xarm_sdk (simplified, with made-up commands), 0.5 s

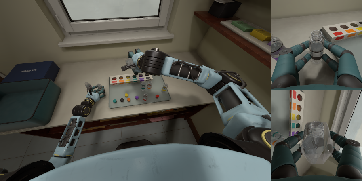R 521 -62 279, 79 16 -59, 56 19 80, 50, tips 19 -33 131, 19 33 131, -19 33 131, -19 -33 131. L 548 198 42, 89 -29 -35, -31 -95 -1, 25, tips 19 20 130, 19 -21 130, -19 -21 131, -19 21 131. Base. Head -8 56. Camera 124 -10 603, 55 -8 -83, -14 -99 0
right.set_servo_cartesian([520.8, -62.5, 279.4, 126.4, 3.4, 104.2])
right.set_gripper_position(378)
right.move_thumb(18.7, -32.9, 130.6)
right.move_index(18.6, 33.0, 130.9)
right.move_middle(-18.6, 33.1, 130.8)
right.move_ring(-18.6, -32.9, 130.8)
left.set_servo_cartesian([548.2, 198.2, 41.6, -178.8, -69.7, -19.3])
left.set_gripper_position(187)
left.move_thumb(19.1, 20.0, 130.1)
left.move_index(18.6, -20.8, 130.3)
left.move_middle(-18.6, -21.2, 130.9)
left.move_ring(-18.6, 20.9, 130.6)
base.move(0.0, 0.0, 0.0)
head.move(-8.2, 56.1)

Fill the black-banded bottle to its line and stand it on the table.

right.set_servo_cartesian([520.3, -61.6, 314.6, 128.8, -2.1, 104.2])
right.set_gripper_position(268)
right.move_thumb(18.6, -14.0, 126.6)
right.move_index(18.6, 5.9, 123.1)
right.move_middle(-18.6, 5.1, 122.8)
right.move_ring(-18.6, -4.9, 122.7)
left.set_servo_cartesian([507.4, 207.5, 57.5, -178.9, -69.7, -19.2])
left.set_gripper_position(403)
left.move_thumb(19.1, 35.2, 130.3)
left.move_index(18.6, -34.9, 130.5)
left.move_middle(-18.6, -35.3, 131.0)
left.move_ring(-18.6, 34.9, 130.8)
